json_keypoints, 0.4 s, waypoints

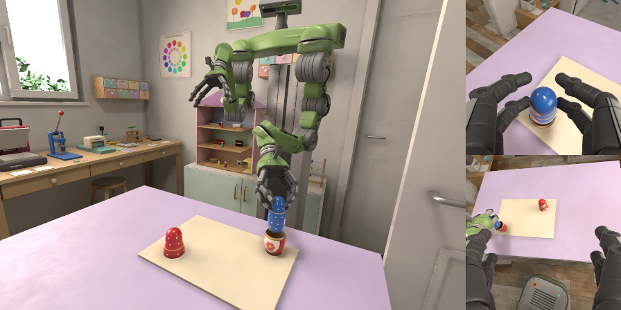R 441 -24 428, 56 34 -75, 36 -92 -14, 126, tips 18 -74 147, 18 74 147, -18 74 147, -18 -74 147. L 515 349 166, 52 60 -62, 75 -66 -1, 29, tips 18 22 147, 18 -22 147, -18 -23 147, -18 24 147. Base. Camera 1012 628 426, -71 -66 -24, -68 73 4
{"right": {"points": [373.8, -64.1, 518.3, 415.0, 43.7, 438.2, 467.7, -91.0, 417.3], "thumb": [18.4, -73.8, 146.7], "index": [18.4, 73.6, 146.7], "middle": [-18.4, 73.6, 146.7], "ring": [-18.4, -73.7, 146.7]}, "left": {"points": [453.3, 277.2, 239.4, 533.4, 332.7, 165.4, 496.8, 364.6, 165.7], "thumb": [18.4, 22.1, 146.7], "index": [18.4, -22.4, 146.5], "middle": [-18.4, -23.3, 146.5], "ring": [-18.4, 23.9, 146.6]}, "base": [0.0, 0.0, 0.000]}

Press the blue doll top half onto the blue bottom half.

{"right": {"points": [373.5, -63.8, 519.1, 414.4, 43.4, 438.1, 467.0, -91.4, 417.9]}, "left": {"points": [454.3, 277.6, 212.3, 534.6, 333.0, 138.2, 497.8, 365.2, 138.5], "thumb": [18.4, 22.3, 146.8], "index": [18.4, -22.7, 146.6], "middle": [-18.4, -2.7, 138.8], "ring": [-18.4, 2.9, 139.6]}, "base": [-0.1, 0.4, 0.000]}
